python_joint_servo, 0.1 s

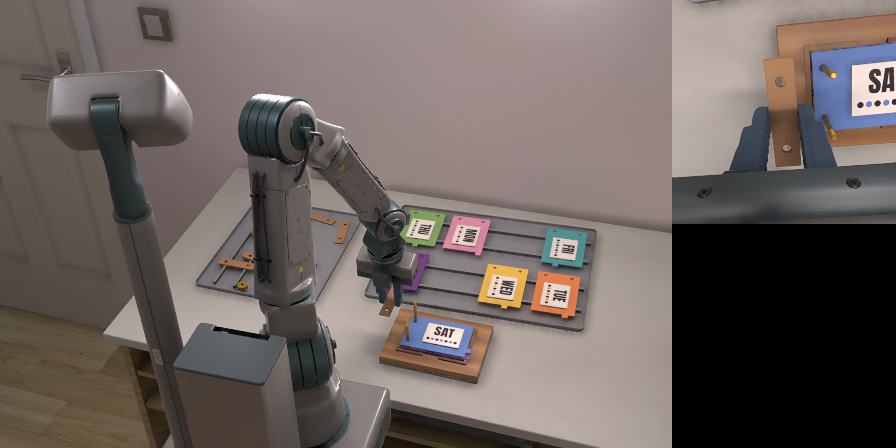R joints -32 12 -49 142 27 25 142, 378 -73 113, 13 0 -99, -4 -100 0, 22. Torso joints 499. Base. Camera -898 -452 1285, 75 28 -59, 31 -95 -6
arm.servo_j([-0.554, 0.212, -0.857, 2.482, 0.478, 0.432, 2.477])
arm.gripper.move(0.022)
torso.move(0.499)
base.move(0.000, 0.000, 0.000)

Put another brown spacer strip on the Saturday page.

arm.servo_j([-0.439, 0.224, -0.824, 2.472, 0.540, 0.442, 2.343])
arm.gripper.move(0.019)
